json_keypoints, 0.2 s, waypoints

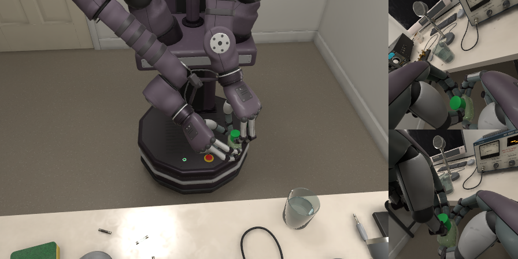R 586 70 45, -6 80 -60, 100 8 2, 46, tips 15 10 140, 24 71 141, 6 71 141, -10 37 57, -23 36 52. L 585 72 83, 0 1 -100, -86 -51 0, 18, tips 15 -25 139, 24 -57 140, 7 -59 140, -9 -37 57, -23 -35 52. Camera 1140 -81 716, -68 5 -74, 7 100 0
{"right": {"points": [593.0, -26.3, 116.4, 553.1, 66.9, 44.2, 619.1, 72.5, 45.4], "thumb": [15.2, 10.0, 139.7], "index": [24.2, 71.1, 141.2], "middle": [6.0, 71.5, 140.7], "ring": [-9.7, 36.9, 57.3], "little": [-23.5, 35.5, 51.9]}, "left": {"points": [585.0, 71.0, 203.4, 568.3, 62.3, 83.4, 601.1, 81.8, 83.5], "thumb": [14.8, -25.0, 139.3], "index": [23.8, -57.2, 139.8], "middle": [6.9, -59.0, 140.1], "ring": [-9.0, -36.8, 57.4], "little": [-23.4, -35.2, 52.0]}}

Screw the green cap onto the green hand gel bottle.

{"right": {"points": [592.5, -26.5, 117.0, 560.2, 67.4, 44.9, 611.3, 71.8, 46.0], "thumb": [17.0, 42.7, 132.7], "index": [22.2, 52.7, 135.9], "middle": [5.8, 53.4, 134.6], "ring": [-9.2, 36.3, 57.3], "little": [-23.5, 35.6, 51.9]}, "left": {"points": [582.9, 70.9, 202.1, 572.8, 66.8, 82.0, 594.3, 75.0, 82.2], "thumb": [17.1, -52.9, 130.1], "index": [21.3, -45.7, 135.1], "middle": [5.9, -43.0, 132.6], "ring": [-8.9, -36.0, 57.7], "little": [-23.5, -35.3, 52.0]}}
